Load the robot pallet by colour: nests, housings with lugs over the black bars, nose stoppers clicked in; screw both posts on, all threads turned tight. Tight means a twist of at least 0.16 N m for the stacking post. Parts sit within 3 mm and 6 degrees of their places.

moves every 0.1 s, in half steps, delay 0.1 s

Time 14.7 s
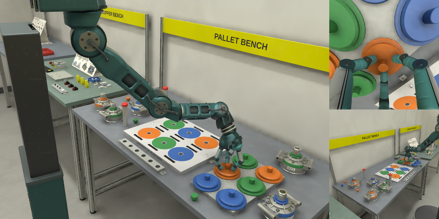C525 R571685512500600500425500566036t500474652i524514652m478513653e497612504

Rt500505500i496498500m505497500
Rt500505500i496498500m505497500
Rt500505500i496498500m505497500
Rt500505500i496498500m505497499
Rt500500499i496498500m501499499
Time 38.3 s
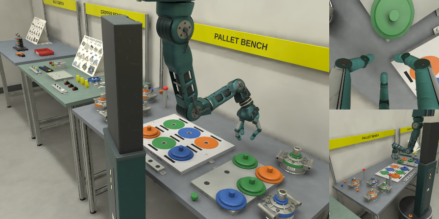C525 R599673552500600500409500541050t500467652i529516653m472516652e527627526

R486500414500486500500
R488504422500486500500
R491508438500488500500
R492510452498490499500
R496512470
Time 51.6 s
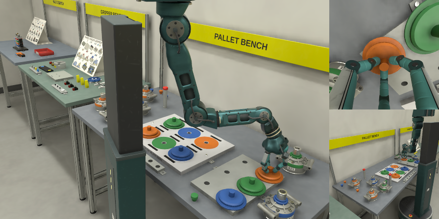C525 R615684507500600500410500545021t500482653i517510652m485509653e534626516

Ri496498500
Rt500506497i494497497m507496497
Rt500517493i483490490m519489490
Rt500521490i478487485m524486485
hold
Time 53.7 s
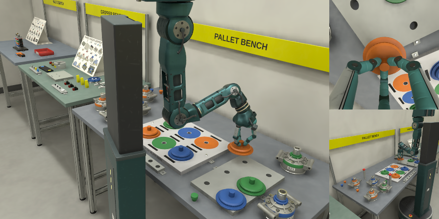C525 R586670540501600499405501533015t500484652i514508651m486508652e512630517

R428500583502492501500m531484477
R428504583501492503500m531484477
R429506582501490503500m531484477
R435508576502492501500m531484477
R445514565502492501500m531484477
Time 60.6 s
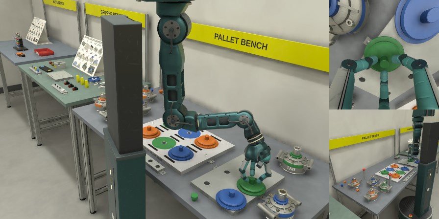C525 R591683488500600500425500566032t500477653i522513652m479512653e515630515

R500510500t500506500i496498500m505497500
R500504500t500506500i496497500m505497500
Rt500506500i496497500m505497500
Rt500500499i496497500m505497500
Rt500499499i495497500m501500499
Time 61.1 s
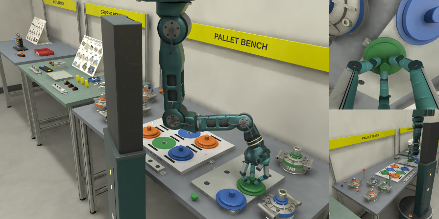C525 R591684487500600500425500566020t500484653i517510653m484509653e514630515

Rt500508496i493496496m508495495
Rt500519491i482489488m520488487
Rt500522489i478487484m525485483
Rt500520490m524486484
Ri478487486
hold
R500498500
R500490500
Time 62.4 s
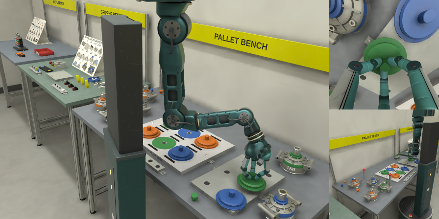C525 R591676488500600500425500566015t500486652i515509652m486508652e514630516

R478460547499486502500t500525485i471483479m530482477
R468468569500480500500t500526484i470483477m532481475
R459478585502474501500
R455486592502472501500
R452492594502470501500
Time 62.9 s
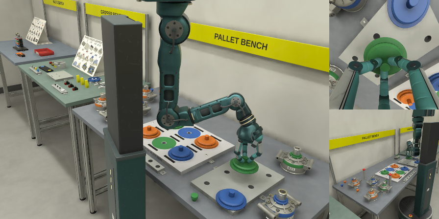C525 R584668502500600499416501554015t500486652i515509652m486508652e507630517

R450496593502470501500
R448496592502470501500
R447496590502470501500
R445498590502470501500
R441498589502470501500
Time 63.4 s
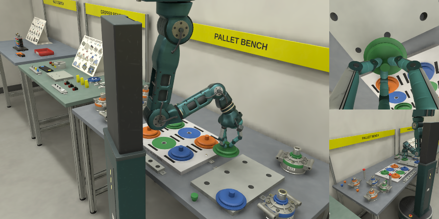C525 R571666527500600499404501529015t500486652i515509652m486508652e495628510

R436498586502470501500
R431498583502468501500
R425498577502468501500
R421498571502470501500
R417498566503470504500
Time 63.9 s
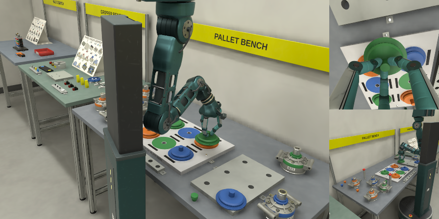C525 R553665550501600499400501500015t500486652i515509652m486508652e498627499

R413500561503468504500
R408502554501470503500
R403506546501470503500
R401512538501472503500
R402518532501474503500
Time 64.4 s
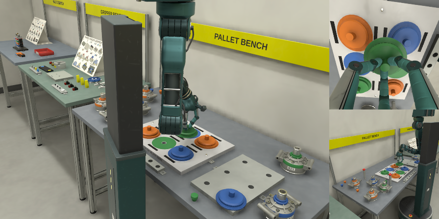C525 R526666566501600499405500469015t500486652i515509652m486508652e513628498

R409526523501476503500
R423530514501480503500
R445536508499488502500
R468538505499494502500
R486530501502496501500
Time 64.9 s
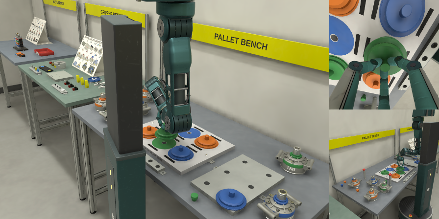C525 R506674570501600499411500454015t500486652i515509652m486508652e517628503

R496518500502498501500
R500508500
R500502500
hold
hold
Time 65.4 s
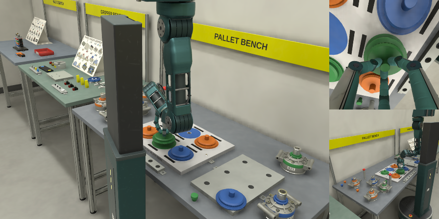C525 R505678570500600500412500453015t500486652i515509652m486508652e517628503

R502500501
R502502501
R502506501
R502508501
R501508498
R501508498
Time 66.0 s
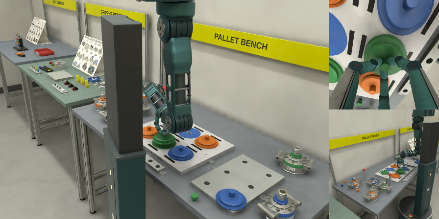C525 R506679571500600500412500453015t500486652i515509652m486508652e517628503

R500510500t500525485i470483477m531481476
R500510500m531481476
R500510500m531481476
R500510500m531481476
R500510500m531481476
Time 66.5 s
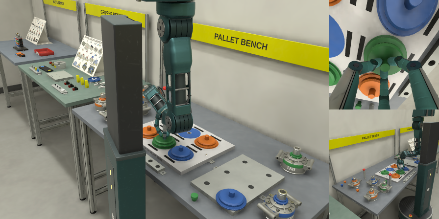C525 R506682570500600500412500453015t500486652i515509652m486508652e517628502

R498510499m531481476
R498508499i469483477m531481476
R500504500i469483477m531481476
Ri469483477m531481476
Ri469483477m531481476
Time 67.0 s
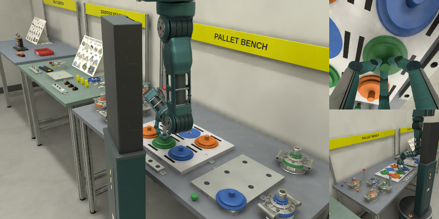C525 R506684570500600500412500453015t500487652i515509652m486508652e517628502

Ri469483477m531481476
Rt500516492i480489488m520487487
R500500500t500503499i496498499m504498499
Rt500499500i501500500m499500500
R500500500t500499500i501501500m499501500
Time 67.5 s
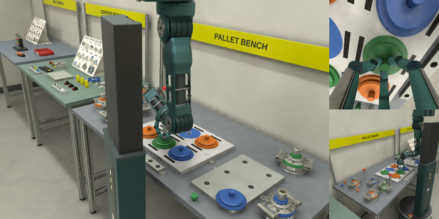C525 R506684570500600500412500453019t500485653i517510653m484509653e517628502

R500498500t500498499i501501499m499501499
R500496500t500498499i501501499m499501499
R502488501t500491500i506504500m494503500
R507470499500502500500t500486500i511506500m489506500
R520460497500504500500t500485500i512507500m489507500
R544464495500510500500t500491500i507504500
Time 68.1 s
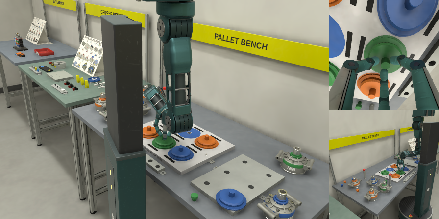C525 R507679570500600500412500453037t500473652i524514652m477513652e517628502

R568474490500516500500
R587484484500522500500
R600492478498526499500
R603498471499530497500
R603498464501532498500
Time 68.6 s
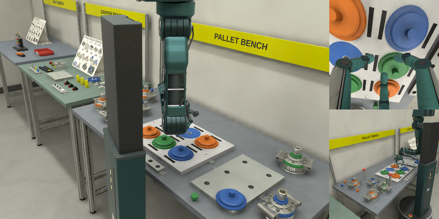C525 R528674566499600499404499471050t500467652i529517652m471517652e509627496

R599498455501534498500
R594500447499536497500
R587500439499538497500
R578500431499538497500
R568498424499536497500
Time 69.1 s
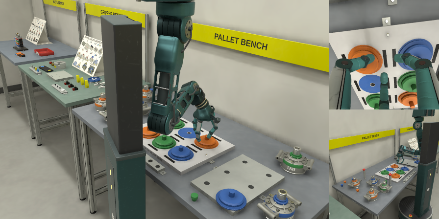C525 R553674552499600500400499504050t500467652i529517652m471517652e498627500

R558498418499538497500
R547500412497538498500
R538500407497538498500
R531498403498538499500
R523500398498538499500
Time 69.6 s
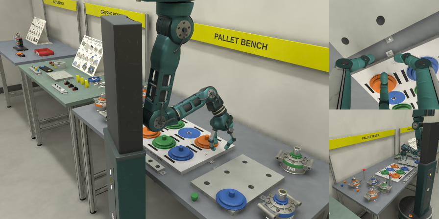C525 R566673531499600500406499535050t500467652i529517652m471517652e493627507

R516500394498538499500
R510500393498536499500
R504500390497536498500
R500500390497536498500
R497500391498534499500
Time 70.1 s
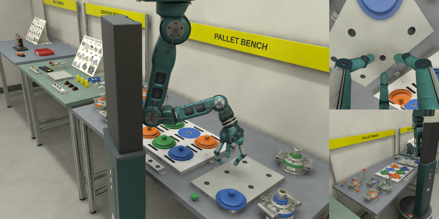C525 R570673503500600501424499565050t500467652i529517652m471517652e492628517

R492502395497532501500
R492504404497530501500
R491506417497526501500
R492506433497520501500
R493508450497514501500
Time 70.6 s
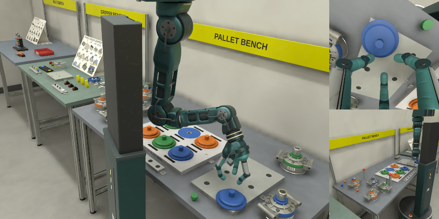C525 R568674476500600500446500584050t500467652i529517652m471517652e501629521

R497508469498510499500
R500506484
R500504496500502500500
hold
hold
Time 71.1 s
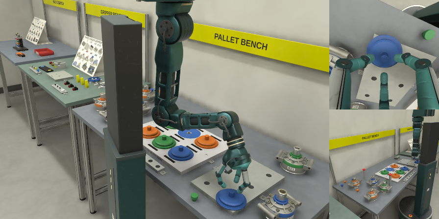C525 R567676468500600500453500588050t500467652i529517652m471517652e505629520

R500508500t500501500i499500500m501500500
R499516502t500504500i497498500m504498500
R499524502
R500528500t500504500i497498500m504498500
R498528499t500504500i497498500m504498500
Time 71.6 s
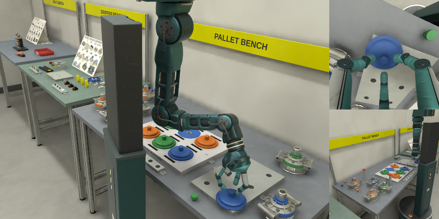C525 R567680469500600500453500588043t500471652i526515652m474515652e504629521

R498524499t500504500i497498500m504498500
R500516500t500504500i497498500m504498500
R500510500t500504500i497498500m504498500
Rt500504500i497498500m504498500
Rt500504500i497498500m504498500
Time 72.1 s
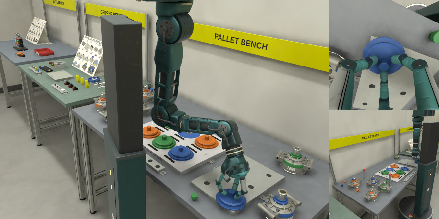C525 R567684468500600500452500588032t500477652i522513652m479512652e504629521

Rt500504500i497498500m504498500
Rt500504500i497498500m504498500
Rt500504500i497498500m504498500
Rt500504500i497498500m504498500
Rt500499500i497498500m499500500
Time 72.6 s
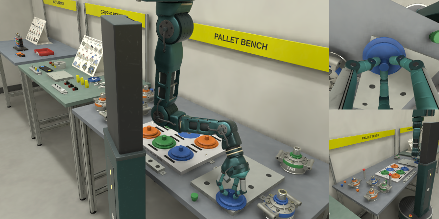C525 R567684468500600500453500588022t500482652i518511652m484509652e504629521

Rt500499500i497498501
Ri497498501
Ri496498500
Rt500505498i494497497m507496497
Rt500511495i488493492m514492493
Rt500514493i484491489m518490490
R502500501t500516492i481489487m520489488
Rt500518491i479488486m522487486
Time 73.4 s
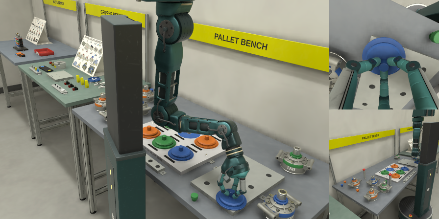C525 R567685468500600500453500588016t500483652i514508652m485509652e504629521

Rt500517491
hold
R500498500
R500490500
R500478500
R500460500
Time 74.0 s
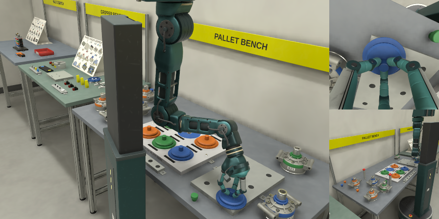C525 R567683469500600500453500588016t500484652i513508651m485508652e504629521

R501446503
R500446516t500519489i477486484m525486483
R501454535499502502500t500522487i474485481m528484480
R503464564t500524486i471483478m531483477
R504472587500502500500
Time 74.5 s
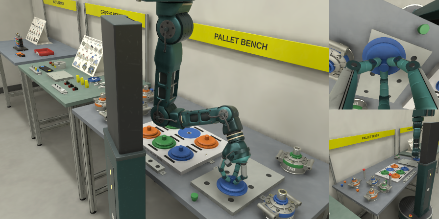C525 R567670476500600499453501588015t500484651i513508651m485508651e502629521

R499482600502500501500m530483477
R495490607502496501500
R488496610503488499500
R484500610503484499500
R480502610502478501500
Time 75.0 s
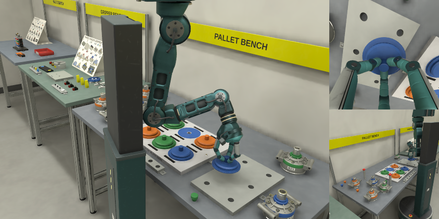C525 R565667505500600499447501585015t500484651i513508651m486508651e493628515

R478502609502472501500
R474500607502468501500
R473500606502464501500
R471500601503462502500
R471500596503462502500
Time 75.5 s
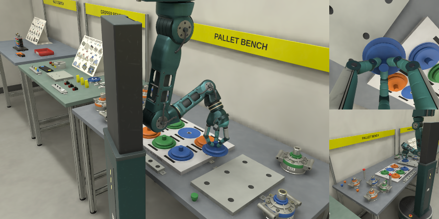C525 R558667533501600499424501565015t500484651i513508651m486508651e496628504

R470500594503462502500
R468502594501460503500
R468502594501460503500
R469500597502462501500
R467502600502462501500i472484479m531484477
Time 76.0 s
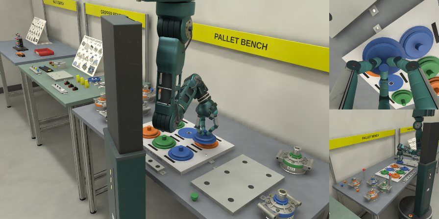C525 R550668558501600499406501535015t500484651i513508651m486508651e507629508

R466504605502462501500
R467508608501464503500
R468510606501468503500m531484477
R472516599502472501500m531484477
R477522586502476501500m531484477
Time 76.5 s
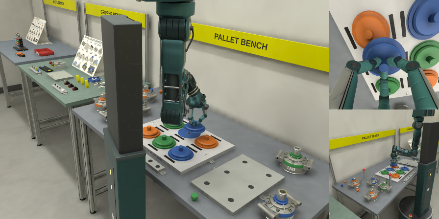C525 R541671586500600499400501504015t500484651i513508651m486508651e512629525

R484526562502482501500m531484477
R490530543502488501500m531484477
R495526520m531484477
R499518506502498501500m531484477
R500508500m531484477
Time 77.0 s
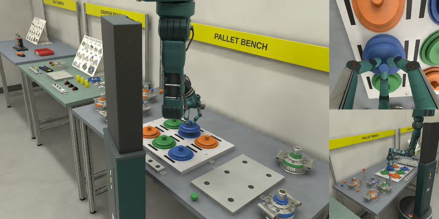C525 R539677596500600499400500495015t500484651i513508651m486508651e513628531

R501502498m531484477
Rm531484477
Rm531484477
Rm531484477
R500502500m531484477
R501504498i472484480m532484477
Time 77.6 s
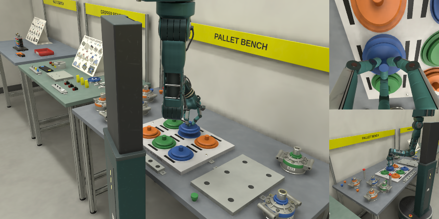C525 R539678596500600500400500494015t500484651i513508651m486508651e513628531

R501506498m532484477
R500508500m532484477
R500510500m532484476
R500508500m532484476
R500510500m532484476
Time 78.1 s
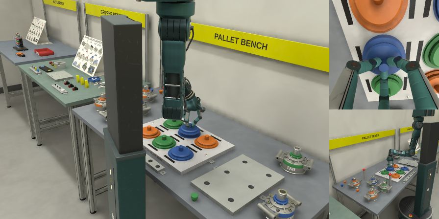C525 R539681596500600499400500494015t500484651i513508651m486508651e513628531

R500510500m532484476
R498510499m532484476
R500510500m532484476
R501510498m532484476
R501508498m532484476
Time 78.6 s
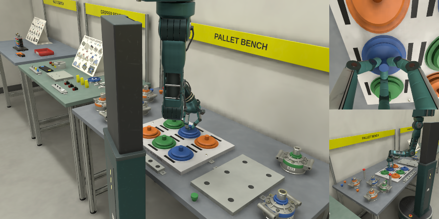C525 R539684596500600499400500494015t500484651i513508651m486508651e513629530

Rm532484476
R500502500m532484477
Rm532485476
Rm532485476
R500504500t500517491i480488487m524489485
R500502500t500505498i494496497m508496497
R500500500t500499500i501500500m499500500
R500500500t500499500
R500500500t500498500i501501500m499501500
R500498500t500498500i501501500m499501500
